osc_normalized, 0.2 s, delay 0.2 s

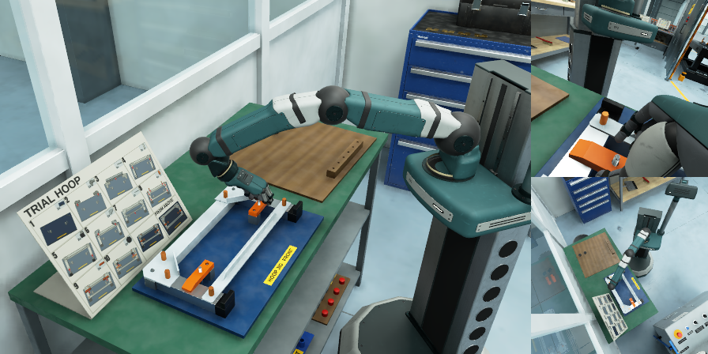R 540 -188 896, -31 -28 -91, -69 73 1, 26, tips 15 18 124, 15 76 126, 6 43 74. Base. Camera 896 926 1746, -27 -79 -55, -95 31 1

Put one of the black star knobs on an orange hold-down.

[0.005, -0.163, 0.093, -0.170, -0.073, -0.239, 0.46, 0.000, 0.000, 0.000, 0.000, 0.000, 0.000, 0.000, 0.000, 0.000, 0.000, 0.000, 0.000]
